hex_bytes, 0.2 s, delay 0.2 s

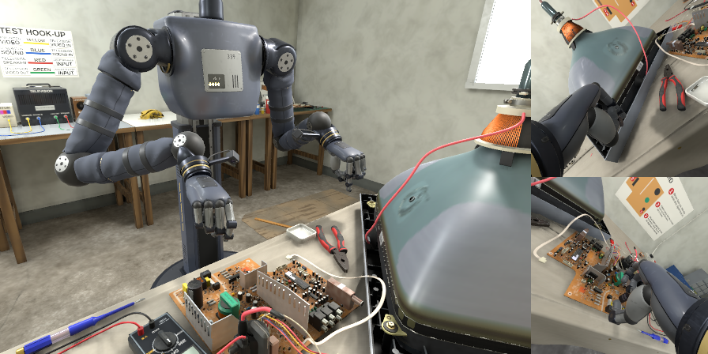R -84 325 524, 9 95 -30, 54 -30 -79, 23, tips 16 21 107, 16 74 108, 6 44 74, -10 40 66, -21 39 59. L 240 306 784, 18 95 -26, -48 32 82, 0, tips 21 -44 80, 18 -47 124, 6 -44 75, -10 -40 66, -22 -39 60. Base. Camera 1108, 1 34 94, 100 -2 0

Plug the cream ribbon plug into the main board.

9437FC8098297AB7CCD507FF8038058017D58048007F380780D80080780680080F800800800800800800FF9800800800800800800800800800800800800800800800800800800
